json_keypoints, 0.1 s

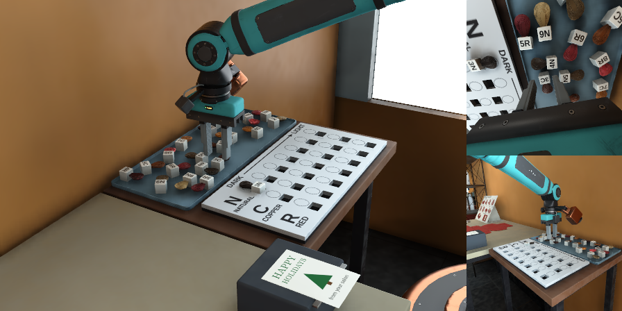R 687 -28 48, 0 0 -100, 97 -26 0, 33. Base. Camera 408 996 589, 21 -86 -46, -98 -22 -3
{"arm": {"points": [687.0, -28.1, 167.6, 661.3, -21.1, 47.6, 712.4, -34.8, 47.6]}, "base": [0.0, 0.0, 0.000]}

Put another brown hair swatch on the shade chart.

{"arm": {"points": [687.9, -28.2, 161.5, 662.1, -21.0, 41.5, 713.1, -35.1, 41.4]}}
